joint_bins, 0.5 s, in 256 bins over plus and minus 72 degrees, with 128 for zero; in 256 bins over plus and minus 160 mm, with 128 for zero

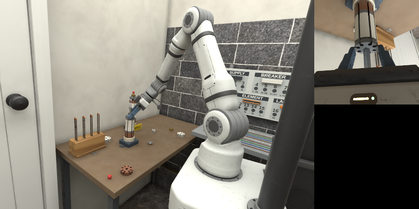R joints 32 24 121 69 39 -124, 550 -150 174, 53 37 -77, -57 82 0, 51. Torso joints 449. Base. Camera 42 585 450, 42 -88 -23, -89 -45 9

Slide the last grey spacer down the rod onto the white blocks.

129 128 129 130 129 126 157 128 128 128 128
